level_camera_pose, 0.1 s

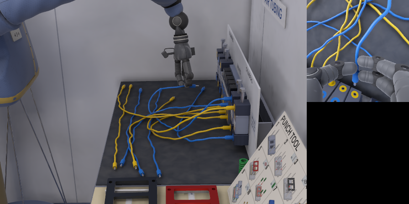R 113 704 1756, 10 96 -25, -20 26 95, 0, tips 0 -13 160, 15 8 161, -15 11 160. Base. Camera 821, -1 40 92, 100 3 0
R528676689510596475480526595000t500500500i500500500m500500500 B500500500

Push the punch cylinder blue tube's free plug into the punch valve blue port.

R531676677506594468494533594000t500507496i500495497m500497499
